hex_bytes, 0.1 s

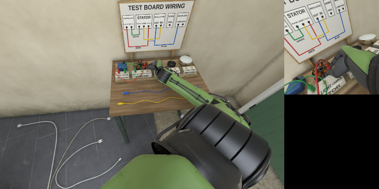R 45 523 615, -66 56 50, 58 -4 81, 2, tips 16 34 124, 16 56 126, 6 45 63, -10 43 56. Base. Camera 613, 0 81 58, 100 0 0

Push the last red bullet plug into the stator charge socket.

7F48007EC800800800FEE800800800800800800800800800800800800800800800
